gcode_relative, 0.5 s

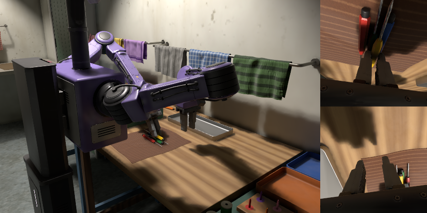R 411 -175 92, 0 0 -100, -100 1 0, 34. L 345 -45 33, 0 -53 -85, 100 -1 0, 13. Base. Camera -330 -939 536, 58 75 -32, 79 -62 -1

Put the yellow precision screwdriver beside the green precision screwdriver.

T2 G91 G1 X0.3 Y-0.2 Z-0.5 A0.0 B0.0 C0.0 S28.4
